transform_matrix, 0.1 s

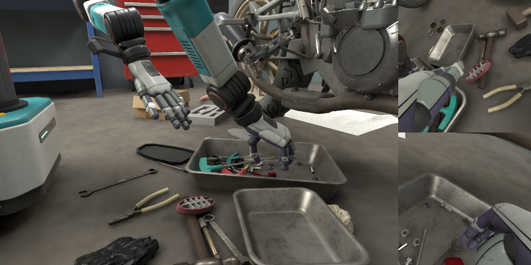R 633 -157 67, 11 23 -97, 89 -46 -1, 44, tips 15 18 122, 21 77 123, 4 77 123, -13 78 119, -28 79 107. L 350 -65 174, -15 18 -97, -62 75 23, 27, tips 55 -104 74, 27 -141 91, 4 -150 96, -18 -141 93, -40 -120 81. Camera 282 -639 320, 31 90 -30, 94 -33 -2
right matrix: 0.450 0.887 0.107 0.633 0.856 -0.462 0.233 -0.157 0.256 -0.013 -0.967 0.067; gripper: 0.044; thumb: 0.015 0.018 0.122; index: 0.021 0.077 0.123; middle: 0.004 0.077 0.123; ring: -0.013 0.078 0.119; little: -0.028 0.079 0.107
left matrix: -0.774 -0.616 -0.147 0.350 -0.633 0.753 0.180 -0.065 0.000 0.233 -0.973 0.174; gripper: 0.027; thumb: 0.055 -0.104 0.074; index: 0.027 -0.141 0.091; middle: 0.004 -0.150 0.096; ring: -0.018 -0.141 0.093; little: -0.040 -0.120 0.081

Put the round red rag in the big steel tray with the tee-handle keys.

right thumb: 0.015 0.017 0.122
left gripper: 0.026; middle: 0.004 -0.150 0.097; ring: -0.017 -0.141 0.093
